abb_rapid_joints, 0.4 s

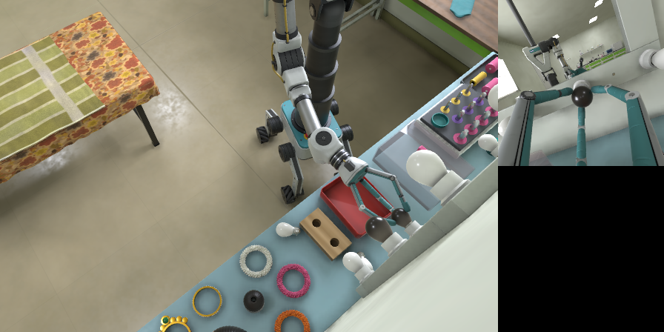R joints 8 -2 4 79 -84 24 -134, 737 -126 204, 94 34 0, 20 -55 -81, 42, tips 0 -26 199, 27 15 200, -21 14 199. Torso joints 479. Base. Camera 973 -588 1194, -46 12 -88, 32 95 -4
MoveAbsJ [8.3,-1.8,4.0,78.8,-84.3,23.7,-134.3], vmax, fine, tool0;
g_MoveTo 41.9;
Set_thumb [0.0,-25.8,199.0];
Set_index [27.1,14.8,199.7];
Set_middle [-21.3,13.8,199.3];
Set_torso [479.2];
Set_base [0.0,0.0,0.0];

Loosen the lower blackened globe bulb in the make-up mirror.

MoveAbsJ [8.3,1.4,0.1,78.9,-81.0,20.4,-91.2], vmax, fine, tool0;
g_MoveTo 65.7;
Set_thumb [0.0,-39.1,199.1];
Set_index [34.7,19.8,199.7];
Set_middle [-33.9,20.6,199.4];
Set_base [0.0,-0.1,0.0];
